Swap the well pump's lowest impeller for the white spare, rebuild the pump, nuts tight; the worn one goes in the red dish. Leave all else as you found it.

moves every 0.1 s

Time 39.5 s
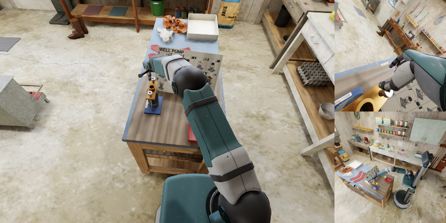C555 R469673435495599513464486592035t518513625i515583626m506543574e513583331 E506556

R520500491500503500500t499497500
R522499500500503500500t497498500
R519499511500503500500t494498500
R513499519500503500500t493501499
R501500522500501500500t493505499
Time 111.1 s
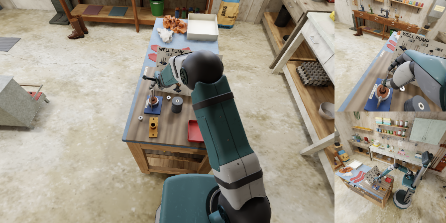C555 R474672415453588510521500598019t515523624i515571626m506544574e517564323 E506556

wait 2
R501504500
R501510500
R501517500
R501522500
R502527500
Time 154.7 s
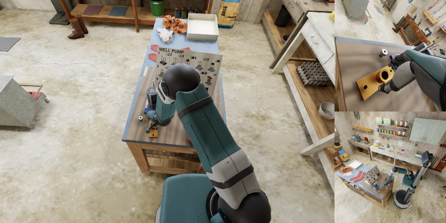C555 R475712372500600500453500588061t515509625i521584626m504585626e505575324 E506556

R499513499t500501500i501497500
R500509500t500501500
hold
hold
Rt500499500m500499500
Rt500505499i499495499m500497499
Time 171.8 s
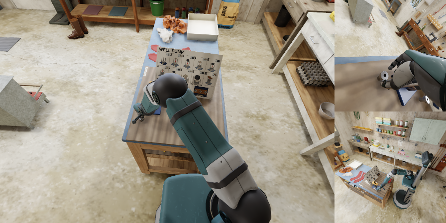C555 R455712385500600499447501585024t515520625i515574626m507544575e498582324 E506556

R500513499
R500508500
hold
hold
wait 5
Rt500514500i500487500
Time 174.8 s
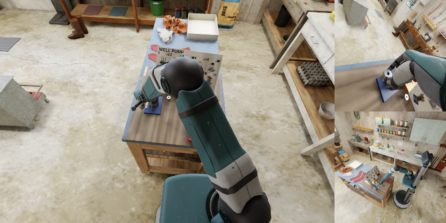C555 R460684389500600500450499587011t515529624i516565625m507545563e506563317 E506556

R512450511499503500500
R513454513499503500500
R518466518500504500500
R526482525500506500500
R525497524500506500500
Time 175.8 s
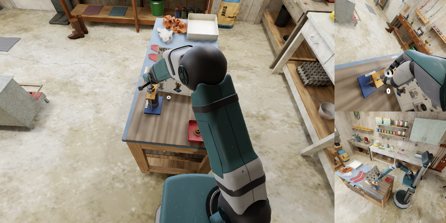C555 R473666401500600500459500591011t516529624i516565625m507545563e515555316 E506556

hold
hold
hold
R500500500
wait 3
R500501500
R500504500
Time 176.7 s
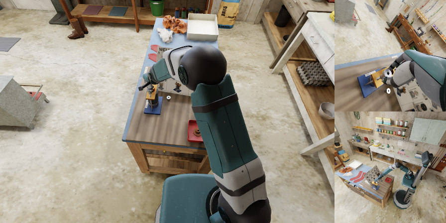C555 R473667401500600500460500591011t516529624i516565625m507545563e515556316 E506556

R500507500
R500510500
R500511500
R500510500
R500508500
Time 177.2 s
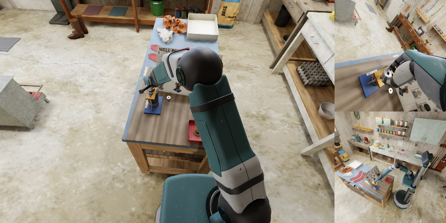C555 R473672401500600500459500591011t516529624i516565625m507545563e514558318 E506556

R500505500
R500502500
hold
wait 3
R501500500497511508500
R502500500495523516500
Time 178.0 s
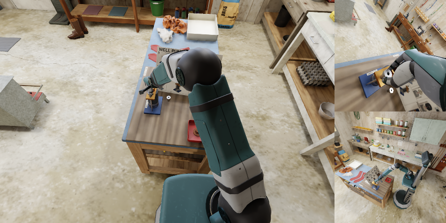C555 R473673401496600499465499593011t515529624i516565625m507545563e514559318 E506556

R504500500495531523500
R505501499496533527500
R505502498500533531500
R505503497503531533500t505514497i501488497
R505503496506525532500
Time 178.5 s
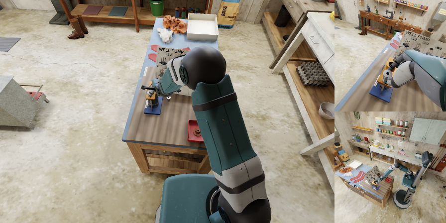C555 R473673401450586511520499598011t514529624i516565625m507545563e516558319 E506556

R504503497507519528500
R503502498505511518500
hold
hold
hold
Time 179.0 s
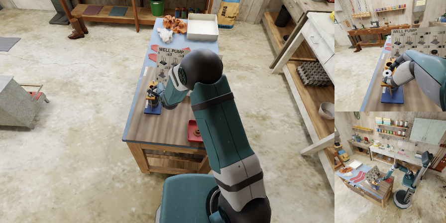C555 R474674401433569527537500593011t516529625i515565625m507545562e515561321 E506556

R501501501t502506498i501493498
Rt499500500i500499500
Rt500498500i500502500
R500500500500499499500t500497500i500505500
R499498502502493490500t500490500i500511500m500500502
R498497504503486480500t500480499i500517500m500498507
R497496506504480472500t499485500i500513500m500499508
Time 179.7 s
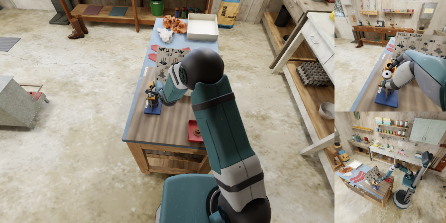C555 R474673401441577523528493596026t516519625i515576626m507544565e516561320 E506556

R497496506505476468500m499499508
R496496506506473467500t500499500m499500505
R496497505505472468500m500500504
R496497504504473471500m500500502
R496498504504477476500
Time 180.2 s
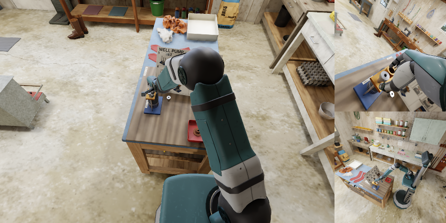C555 R473673404488598512470484594037t515511624i515583626m506543574e515559319 E506556

R498499502502486486500
hold
hold
hold
hold
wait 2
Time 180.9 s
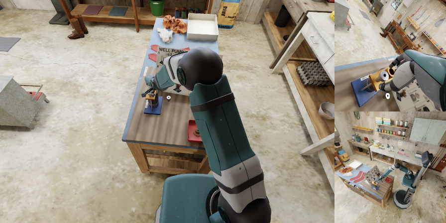C555 R473673404494599512461486591037t515511624i515583626m506543574e514559319 E506556

R489498501500498500500
R477497503500496500500
R475498508
R481500514
R492500520
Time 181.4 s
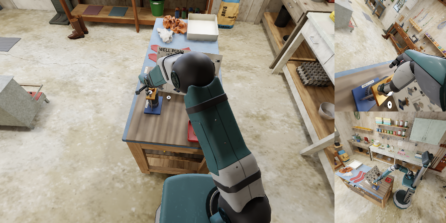C555 R465672408494599512458487590042t517506624i515583626m506543574e511562320 E506556

R503500522501502500500t498507500
R514500517501503500500t496507500
R521501509500503500500t493505500
R522501497500503500500t492500500
R518501487t494497500
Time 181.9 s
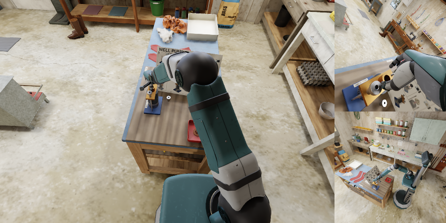C555 R472672413494599513462486592032t513516624i515583626m506543574e513564322 E506556

R508500480501500500500t497496499
R497500479500498500500t499495499
R486501484500496500500t502496500
R479501491500496500500t505496501
R477500502500497500500t508499501
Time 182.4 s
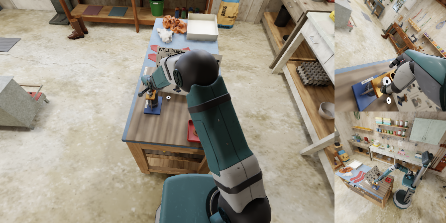C555 R467672405494599513458486590043t510505624i515583626m506543574e512560319 E506556

R481500513t509503501
R491500521t507507500
R503500523500502500500t503508500
R515500518500504500500t499507500
R522500509500504500500
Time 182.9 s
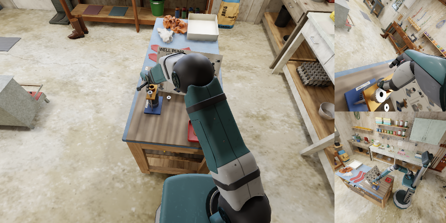C555 R468672414494599512461486591033t523515624i515583626m506543574e512565322 E506556

R522500497500503500500t494500500
R518501487t492496500
R508502480t493493500
R498502477500498500500t496489501
R486501482500496500500t499489501
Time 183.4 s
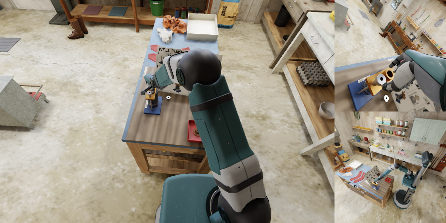C555 R472672407494599513461486591035t509513624i515583626m506543574e514561320 E506556

R479500490500496500500t504491501
R477501502500497500500t507496500
R481501513t508501500
R492500520t506505500
R503500522500502500500t503508500
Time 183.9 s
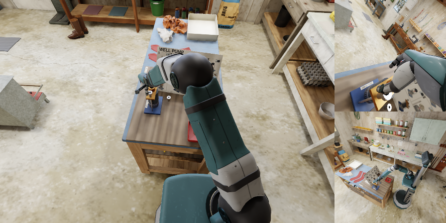C555 R465673410494599512458486590045t520504624i515583626m506543574e511564321 E506556

R515499517500504500500t499508500
R522500510500504500500t496508500
R523501498500503500500t491503500
R518502487t490497500
R508502479t492494500
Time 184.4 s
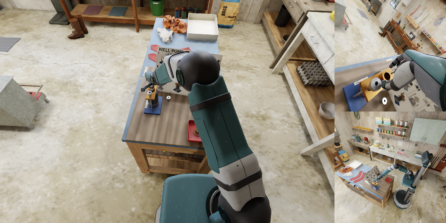C555 R473672411494599512463486592030t514518624i515583626m506543574e514563321 E506556

R497501477501498500500t496491500
R486501482500496500500t500491501
R479500490500496500500t504492501
R477500502500497500500t507497501
R481501512500498500500t508502501
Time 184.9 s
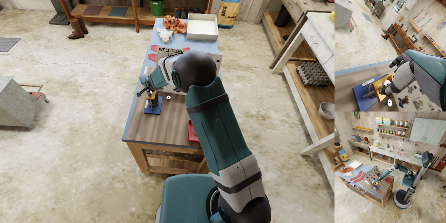C555 R465673407494599513457486589046t512502624i515583626m506543574e512562320 E506556

R491501520500500500500t507506501
R503500522500502500500t503509501
R515499518500504500500t500510500
R522500510500504500500t496508500
R522501498501503500500t493503500
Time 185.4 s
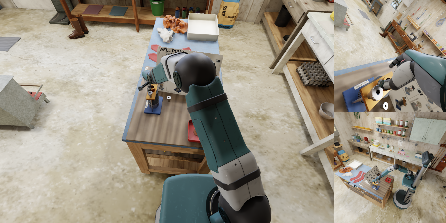C555 R469672414494599512461487591032t523516624i515583626m506543574e513565322 E506556

R519501486t492498500
R511501476t493494500
R504500473500499500500t495491500
R499500480t499490500
R499500492500499500500t501494500
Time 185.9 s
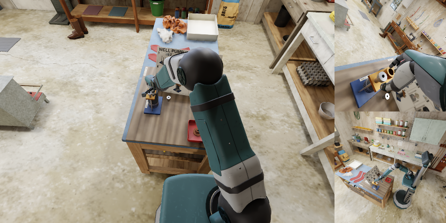C555 R473672405494599513461485591037t512511624i515583626m506543574e515559319 E506556

Rt503498500
Rt503501500
hold
hold
hold
hold
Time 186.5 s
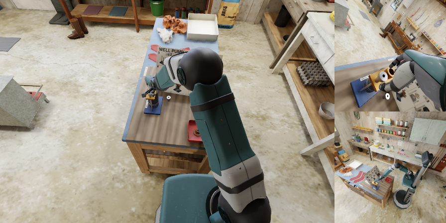C555 R473673405494599513461486591038t515511624i515583626m506543574e514559319 E506556

hold
R488500500500498500500
R477501501500496500500
R475501507
R481500514500498500500
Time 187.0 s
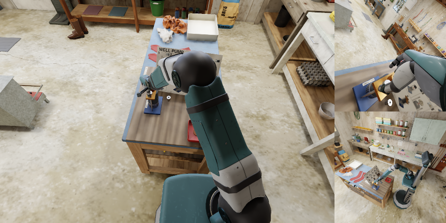C555 R466673406494599513458486590042t515506624i515583626m506543574e512562320 E506556

R492500520500500500500t501505500
R503500522500502500500t499507500
R514500518500503500500t496507500
R521500509500504500500t493505500
R522501497t491500500
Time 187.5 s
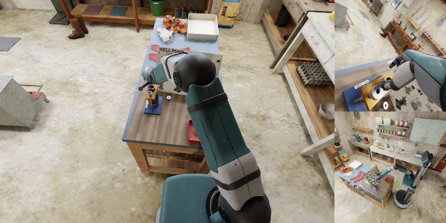C555 R470673414494599512462487591031t517517624i515583626m506543574e513565322 E506556

R519501486501502500500t493496500
R511500477501500500500t496494500
R503498475500499500500t499494500
R499498483t502497500
R499499493500499500500t503498500
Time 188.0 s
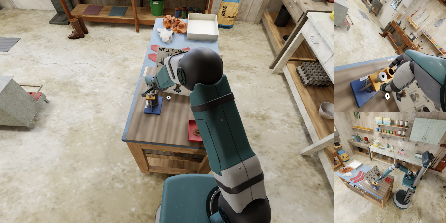C555 R473672405494599513461486591037t513511624i515583626m506543574e515559319 E506556

hold
hold
Rt501500500
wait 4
R501500500
hold
R502500501
hold
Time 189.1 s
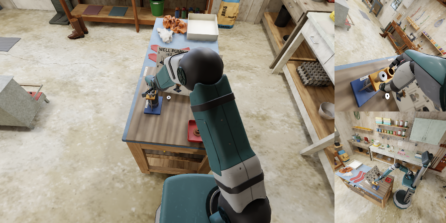C555 R474672405494599513461486591037t515511624i515583626m506543574e515559319 E506556

hold
hold
R499500498499498498500t500512500i500488500
R499501497499495495500
R498501496498493493500t500511500i500488500
R498502495498492493500t500510500i500487500
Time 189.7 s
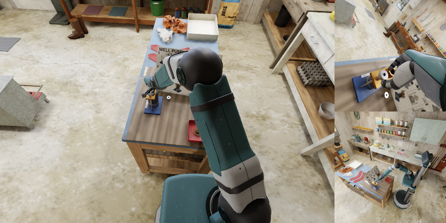C555 R473673403501599511454491588020t515522624i515571626m506543574e514559318 E506556

R497502495498492493500t500509500i500488500
R497502495498492493500t500509500i500493500
R497502496498493493500t501500500i501498499
R498502496498494494500t502502499i501494498m500500499
R498502496499496496500t502506498i502488496m500500497
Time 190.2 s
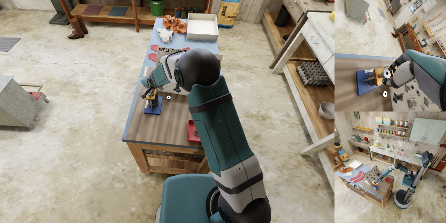C555 R473674401511599509443499582012t515527624i515564626m506544574e513559318 E506556

R498501497t501510497i502486495
Rm500500497
Rt502508498i502487496m500500497
Rm500500497
R500500497499502501500m500500497
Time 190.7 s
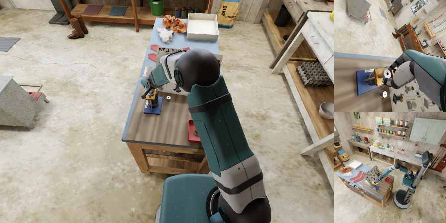C555 R473674401512599509442500581011t513528624i515563625m506544569e513560318 E506556

R501500498495511507500m500500497
R502501499492522513500
R503501499491527518500t504508498m500500497
R503500499493527518500
R502500499496517512500m500500497
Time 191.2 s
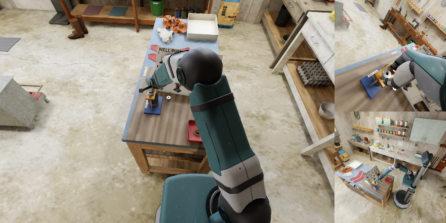C555 R473674401488599497476500597011t512528624i515564625m506544565e514559318 E506556

R500501498498507505500
hold
R499500499t505508498m500501499
Rt504506499i502490498
R499501498t501502499i500497499
Rt500499500i500501500m500499501
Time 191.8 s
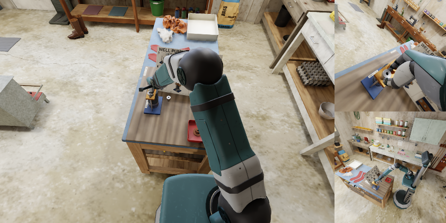C555 R473674401486599497479500598012t512528623i515565625m506545563e514559319 E506556

Rt500497500i500503500
R500499499t500495500i500504500
R500493500t502489501i500510500m500499505
R501486501t502493501i500510500m500500506
R504481503500500500500t502496501i500507500m500499507
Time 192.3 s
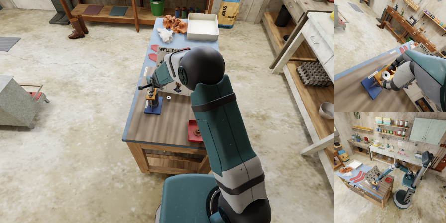C555 R473670401486599497479500598026t513519624i515576626m507543568e515558318 E506556

R509481507500500499500t502500500i501501500m500501506
R520491516501501497500i500499500
R530505525501501496500t501500500m500501503
R534520529501501495500
R533528529501500495500
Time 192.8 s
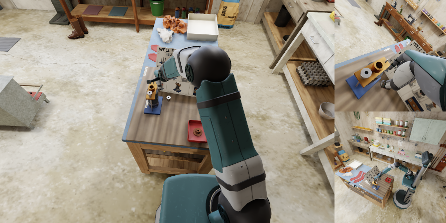C555 R484670410491600498480500598026t515519624i515576626m507544574e519560321 E506556

R531537525501500496500
R528542522501500496500
R525545520501500497500
R523543518502500497500
R519537515
